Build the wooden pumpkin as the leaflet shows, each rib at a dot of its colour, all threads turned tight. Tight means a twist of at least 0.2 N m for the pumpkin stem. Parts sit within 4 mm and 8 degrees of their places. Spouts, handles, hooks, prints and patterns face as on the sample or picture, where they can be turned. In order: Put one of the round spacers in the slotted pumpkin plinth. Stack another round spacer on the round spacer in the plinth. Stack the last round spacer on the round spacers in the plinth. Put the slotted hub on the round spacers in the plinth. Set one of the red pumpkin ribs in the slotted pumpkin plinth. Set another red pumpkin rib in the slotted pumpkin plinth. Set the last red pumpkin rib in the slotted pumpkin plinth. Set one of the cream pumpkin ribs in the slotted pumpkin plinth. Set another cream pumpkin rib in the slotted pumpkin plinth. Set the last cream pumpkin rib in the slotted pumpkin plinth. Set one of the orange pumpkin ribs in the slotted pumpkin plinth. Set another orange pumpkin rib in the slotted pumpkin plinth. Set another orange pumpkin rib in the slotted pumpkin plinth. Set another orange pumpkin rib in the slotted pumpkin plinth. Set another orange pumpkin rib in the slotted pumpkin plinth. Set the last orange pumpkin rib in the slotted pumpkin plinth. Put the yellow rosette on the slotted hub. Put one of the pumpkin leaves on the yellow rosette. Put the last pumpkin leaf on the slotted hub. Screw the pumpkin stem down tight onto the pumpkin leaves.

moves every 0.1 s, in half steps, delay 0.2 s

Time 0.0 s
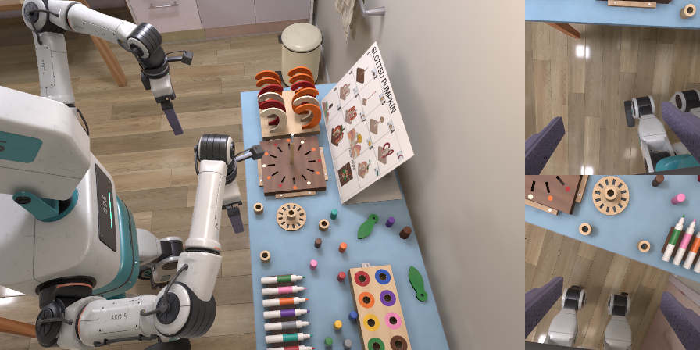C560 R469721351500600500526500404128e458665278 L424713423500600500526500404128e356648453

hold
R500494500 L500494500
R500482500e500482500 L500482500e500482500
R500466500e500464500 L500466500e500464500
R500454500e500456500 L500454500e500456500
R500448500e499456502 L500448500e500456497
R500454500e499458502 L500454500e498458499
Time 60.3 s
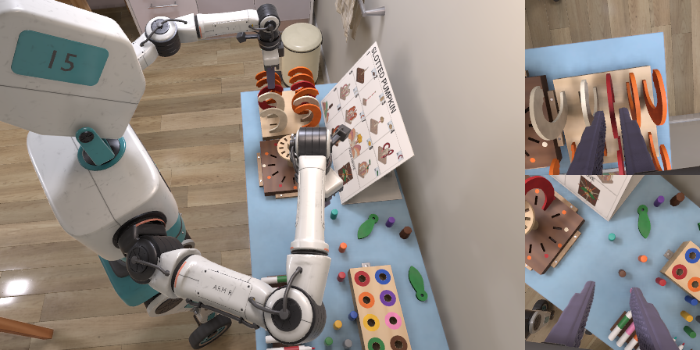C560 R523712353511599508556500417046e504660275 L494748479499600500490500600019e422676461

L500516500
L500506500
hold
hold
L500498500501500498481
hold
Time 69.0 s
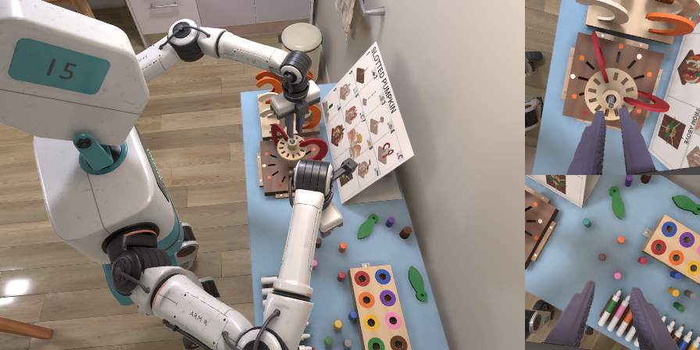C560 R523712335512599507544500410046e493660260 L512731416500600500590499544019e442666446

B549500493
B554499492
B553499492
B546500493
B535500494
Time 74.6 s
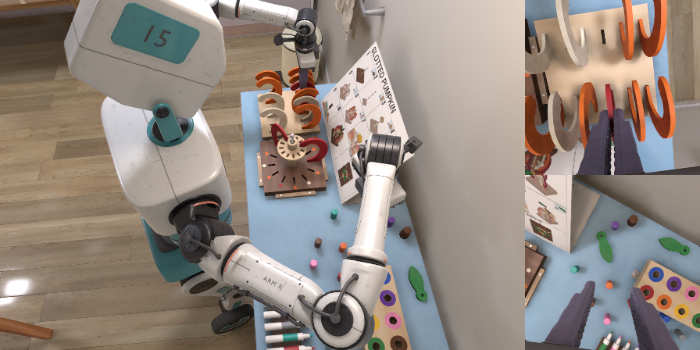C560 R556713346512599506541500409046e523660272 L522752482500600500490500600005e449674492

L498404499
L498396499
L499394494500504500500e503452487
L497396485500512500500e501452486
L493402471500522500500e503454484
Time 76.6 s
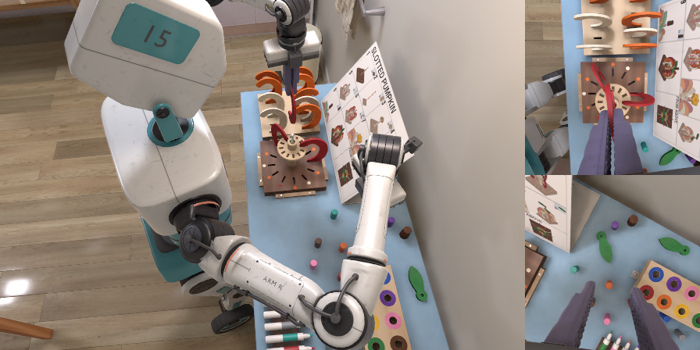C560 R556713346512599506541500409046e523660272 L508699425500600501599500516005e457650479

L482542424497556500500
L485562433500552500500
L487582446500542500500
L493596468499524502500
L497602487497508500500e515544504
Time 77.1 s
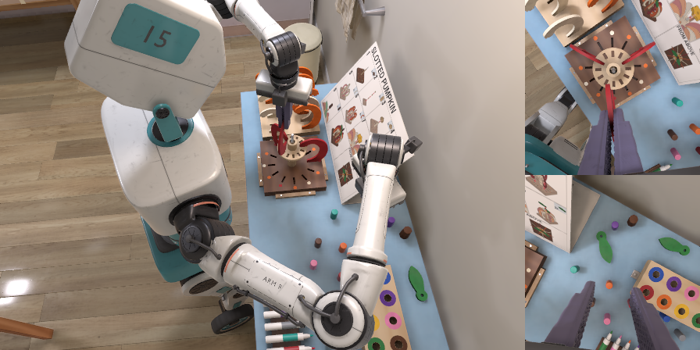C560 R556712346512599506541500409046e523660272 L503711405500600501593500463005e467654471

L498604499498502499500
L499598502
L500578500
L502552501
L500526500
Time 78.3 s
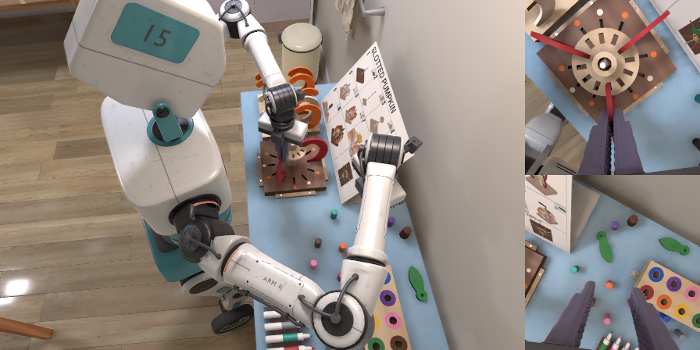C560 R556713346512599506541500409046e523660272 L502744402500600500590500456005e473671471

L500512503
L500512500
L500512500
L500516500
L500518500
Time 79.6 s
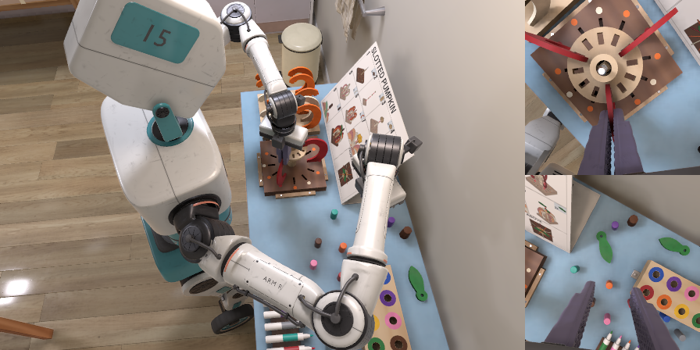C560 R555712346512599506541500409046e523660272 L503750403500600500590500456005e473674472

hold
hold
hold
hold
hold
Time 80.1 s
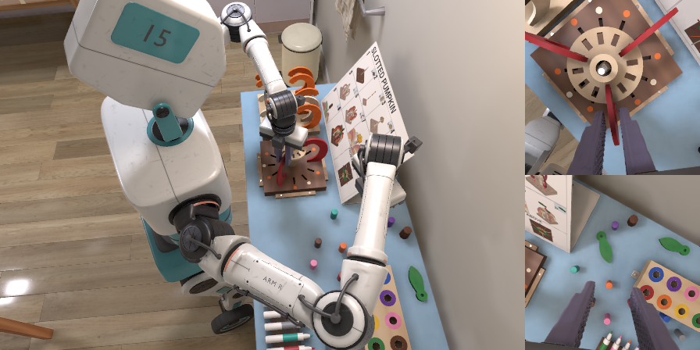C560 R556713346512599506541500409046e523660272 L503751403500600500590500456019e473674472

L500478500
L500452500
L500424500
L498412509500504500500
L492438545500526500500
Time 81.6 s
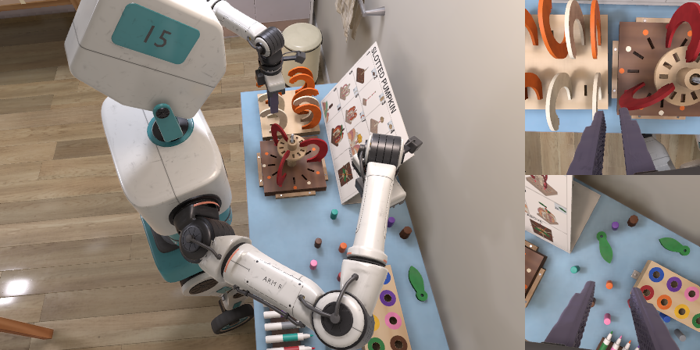C560 R556712346512599506541500409046e523660272 L495739448500600499520499402019e440675497

hold
hold
L501500498500502500500
hold
hold
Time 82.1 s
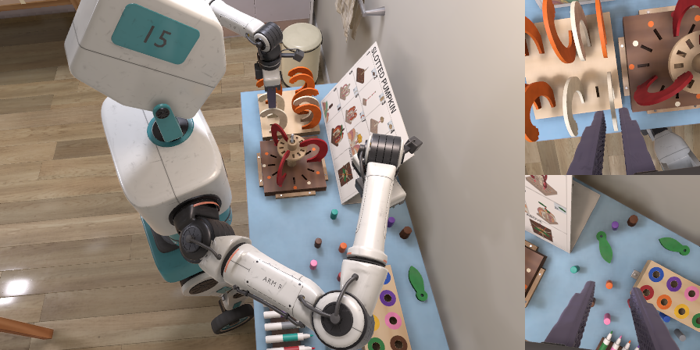C560 R556713346512599506541500409046e523660272 L495740453500600500510500400019e435676498

L500512500
L500528500
L500542500
L500546500
L500540500
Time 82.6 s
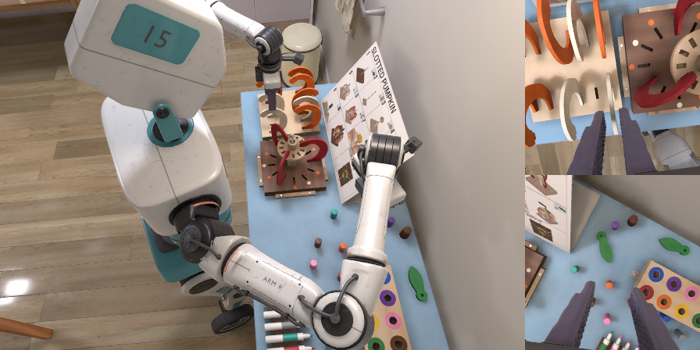C560 R556713346512599506541500409046e523660272 L495744453500600500509500400019e435678498

L500530500
L500516500
hold
L500500500
hold
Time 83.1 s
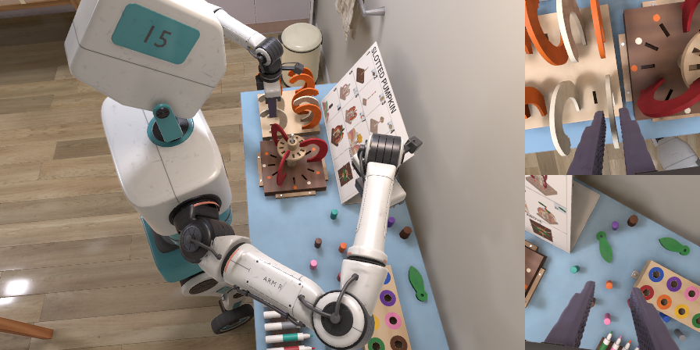C560 R556713346512599506541500409046e523660272 L495752453500600500509500400019e435682498

L500500500500498500481
hold
hold
hold
hold
hold
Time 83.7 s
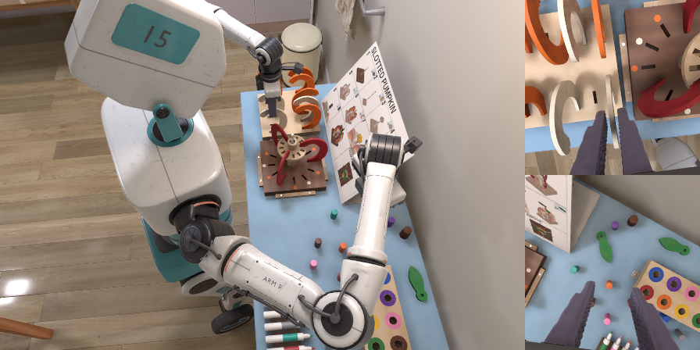C560 R556713346512599506541500409046e523660272 L495752453500600500510500401006e435682498

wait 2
L500480500e501484498
L500458500
L500434500
L503416497500498500500
L516414487502482501500
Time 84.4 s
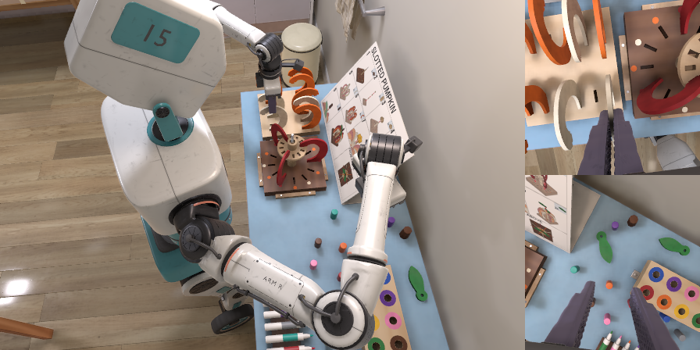C560 R556712346512599506541500409046e523660272 L495748453500600500510500401005e435679498

L529424474502464501500
L538438466500452500500
L542450465498446499500e548464472
L545456464498444499500e549464468
L545460464500444500500e547470468
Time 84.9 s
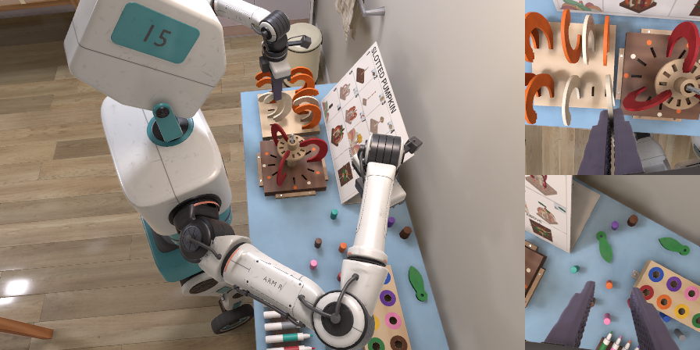C560 R556713346512599506541500409046e523660272 L500727448500600501534501406005e443670495

L545466464500444500500e543470466
L543474463498446499500e541476466
L542492465500446497500
L538516469501450498500
L524554481500470500500
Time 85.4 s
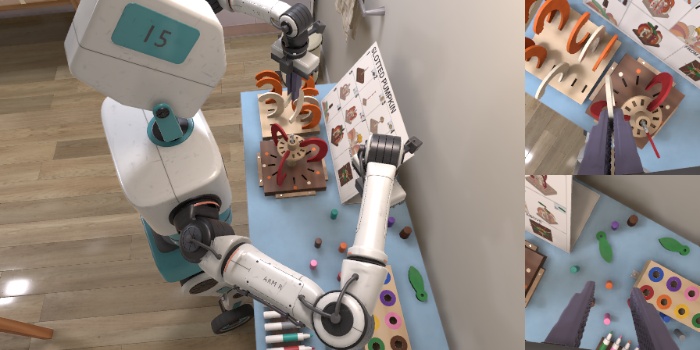C560 R556713346512599506541500409046e523660272 L514716437499600500580500440005e458661483

L508584494
L502596501
L500590500
L498570499
L500548500
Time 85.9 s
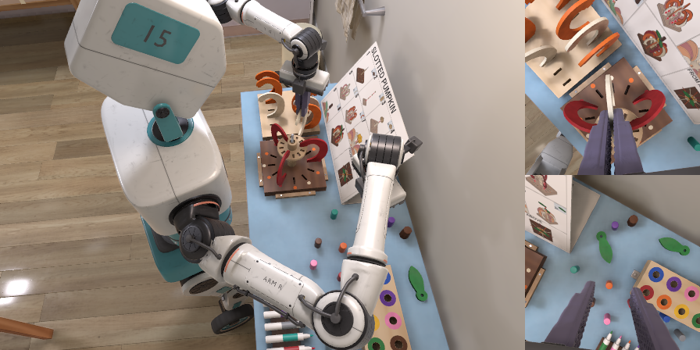C560 R556712346512599506541500409046e523660272 L518733433499600500590501456005e461668483

L500524500
hold
hold
hold
hold
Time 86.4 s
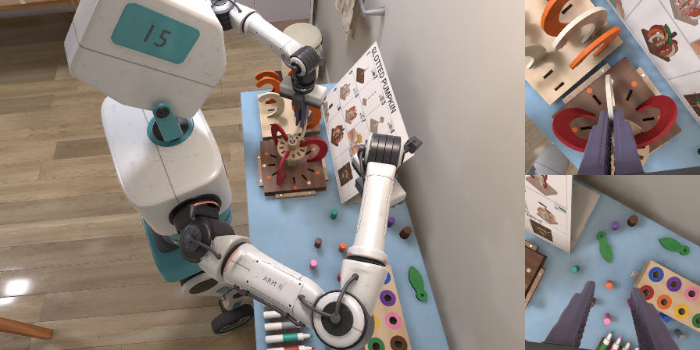C560 R556713346512599506541500409046e523660272 L518744433500600500590500456005e462673483

L498508499
L500514497500498500500
L500514497
L498512499e500498500
L498512499
L500510500
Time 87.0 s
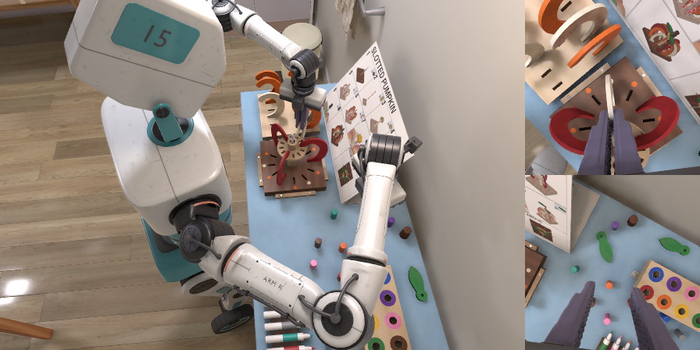C560 R556712346512599506541500409046e523660272 L517747433499600500590500457005e462674483

L500516500
L502518501
L500512500
hold
hold
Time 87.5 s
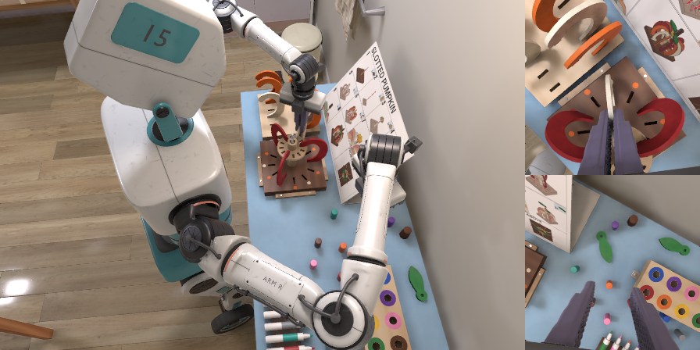C560 R556713346512599506541500409046e523660272 L518751433500600500590500457005e462675483

L500500500500500500514
hold
hold
hold
hold
hold
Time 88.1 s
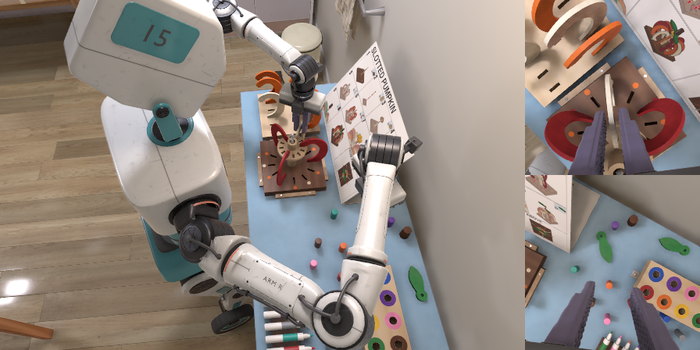C560 R556713346512599506541500409046e523660272 L517751433500600500590500457019e462676483

hold
hold
hold
hold
hold
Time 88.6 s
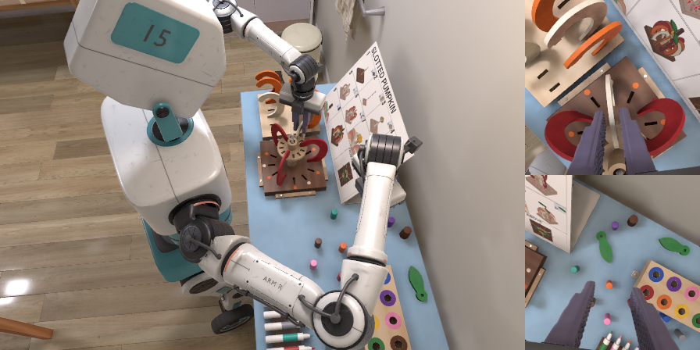C560 R556713346512599506541500409046e523660272 L518751433500600500590500457019e462676483

L500480500
L500456500
L500432503500498500500
L501422506500490500500
L503444515500470500500
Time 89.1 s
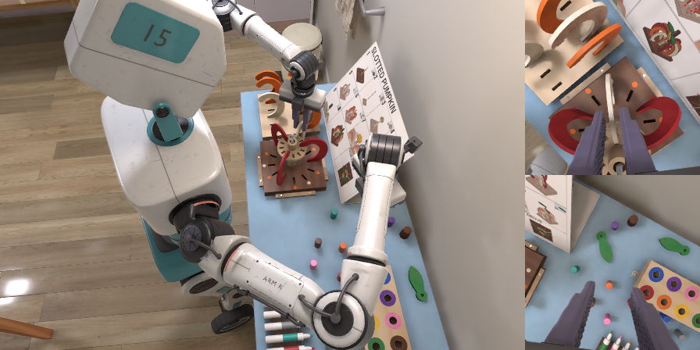C560 R556713346512599506541500409046e523660272 L518746433500600500590500457019e462673483

L505474525500452500500
L506494531500444500500
L506502531500442500500
L506504528500442500500e489494507
L506504528500442500500e491494505
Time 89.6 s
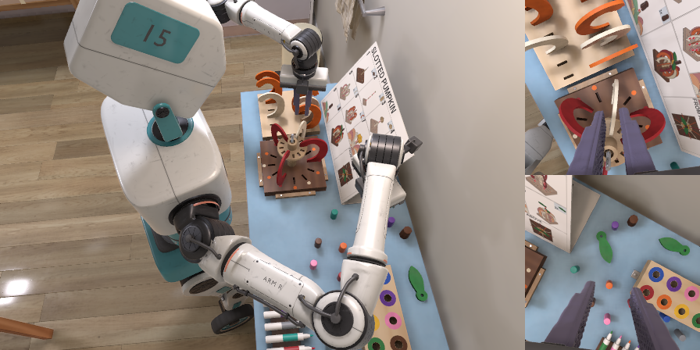C560 R556713346512599506541500409046e523660272 L518734438500600500599500488019e459668484

L506504531500442500500e489498507
L506506531500444500500e488500508
L506508531500444500500e492502506
L506508531500442500500e493500505
L506508531500442500500
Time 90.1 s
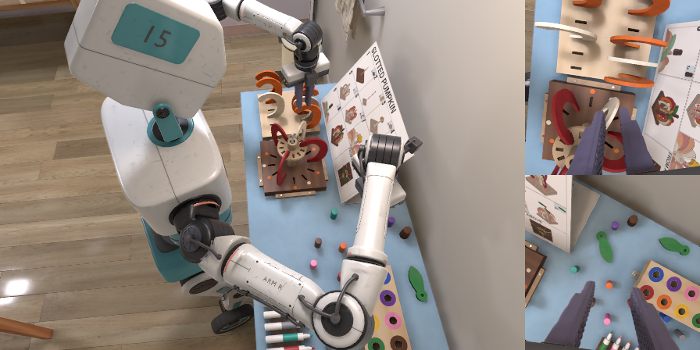C560 R556712346512599506541500409046e523660272 L520735446500600500590500543019e457667486

L506508528500444500500
L506508528500444500500
L506508531501442498500
L506508531501442498500
L506508531500444500500
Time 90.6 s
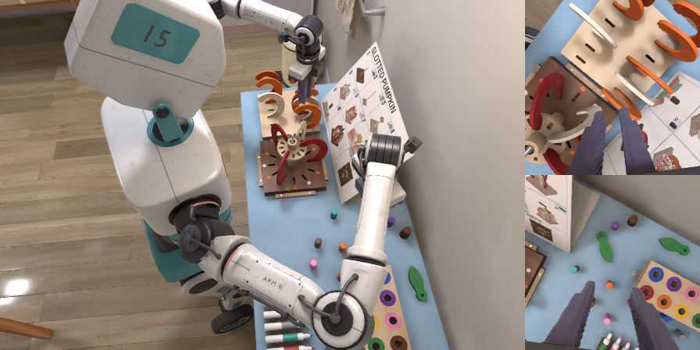C560 R556713346512599506541500409046e523660272 L522737454500600499554501584019e455668488

L506508528500444500500
L505508525500448500500
L504506521500460500500
L503504515500472500500
L502502507500486500500
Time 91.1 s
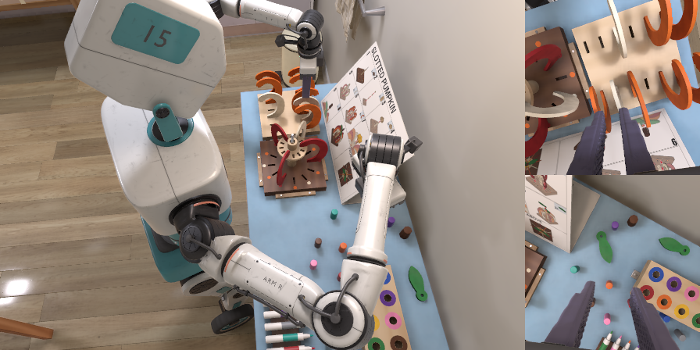C560 R556713346512599506541500409046e523660272 L523740463500600500500500600019e453669489

hold
hold
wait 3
L498498499
hold
L500500500
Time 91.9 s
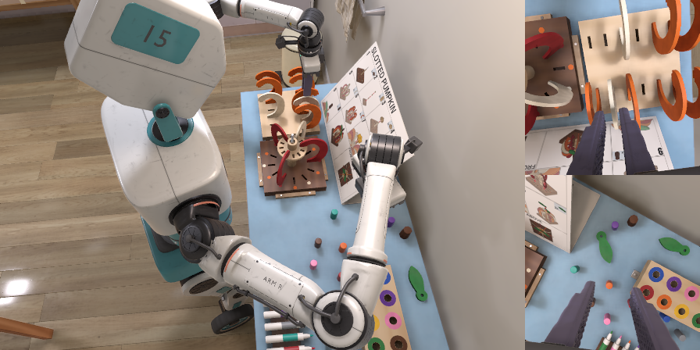C560 R556713346512599506541500409046e523660272 L524740464500600500490500600019e453669489

hold
L500502500
L500514500
L502528501
L500542503502500501500
L500546500e503512500
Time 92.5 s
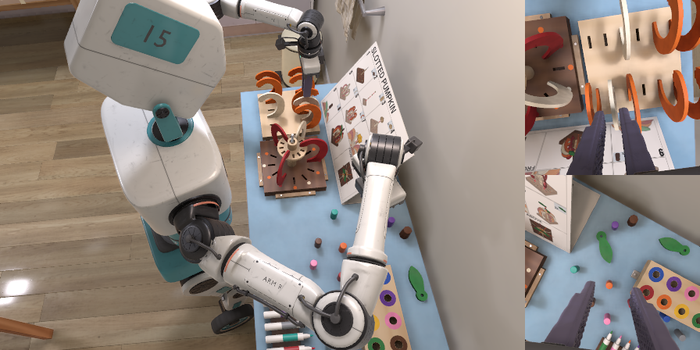C560 R555712346512599506541500409046e523660272 L524742464500600500490500600019e453670489

L501540498
L500532500
L500518500
hold
hold
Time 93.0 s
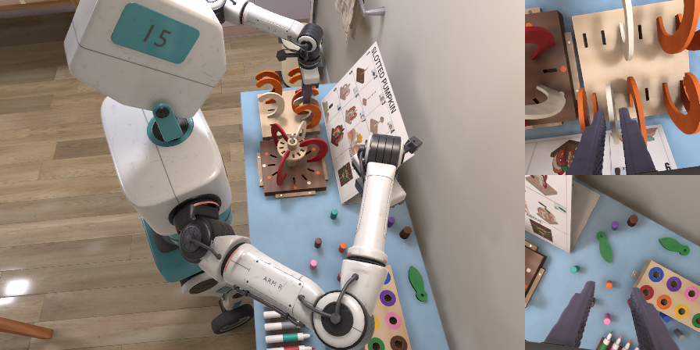C560 R556713346512599506541500409046e523660272 L524752464499600500490500600019e454674489

L500500500500500500481
hold
hold
hold
hold
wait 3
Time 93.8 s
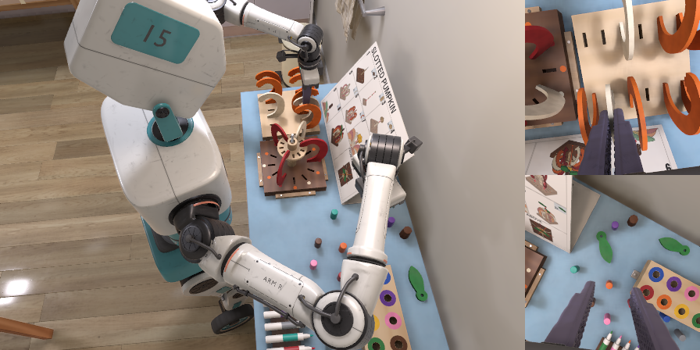C560 R556713346512599506541500409046e523660272 L524753464499600500490500600005e454674489

L500476500
L500450500
L500422500
L500404500
L500396500
L500394497500502500500
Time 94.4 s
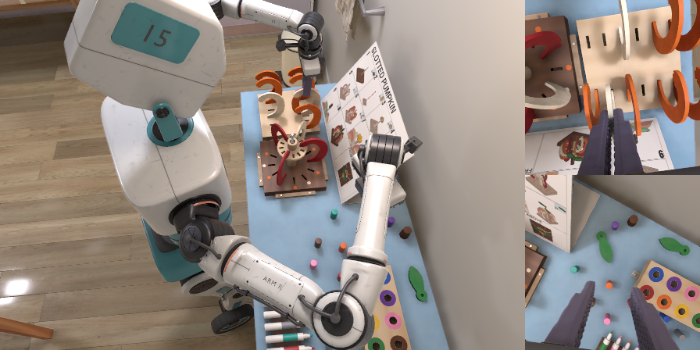C560 R556713346512599506541500409046e523660272 L524737464500600500490500600005e453667489

L499396486500506500500
L498406470500514500500e506454479
L497436441500530500500e515462476
L494466410500546500500
L494488397500552500500
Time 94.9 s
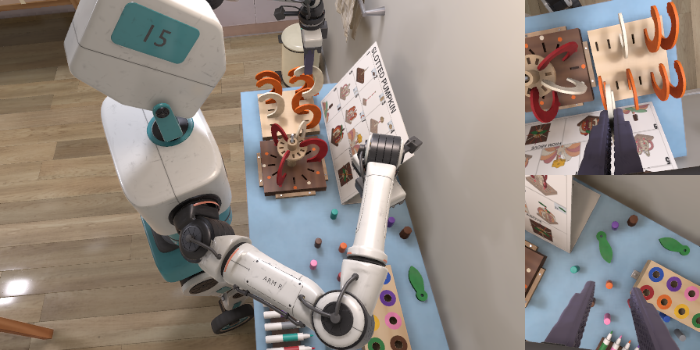C560 R555713346512599506541500409046e523660272 L524712459500600500499500600005e453658486

L494498394499552502500
L495502392499554502500
L495502392500554500500
L492502393498554499500
L494506394497552500500
